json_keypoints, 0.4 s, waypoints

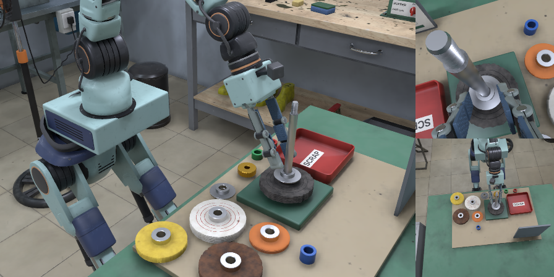R 558 4 119, 50 0 -87, -1 -100 0, 39. Base. Camera 922 -691 630, -53 67 -53, 78 62 0
{"arm": {"points": [498.0, 4.7, 222.7, 558.0, 33.7, 118.6, 557.4, -25.1, 118.5]}, "base": [0.0, 0.0, 0.000]}

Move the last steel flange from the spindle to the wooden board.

{"arm": {"points": [513.8, 4.6, 205.2, 574.4, 34.3, 101.7, 573.8, -24.5, 101.3]}, "base": [0.4, 0.6, 0.000]}
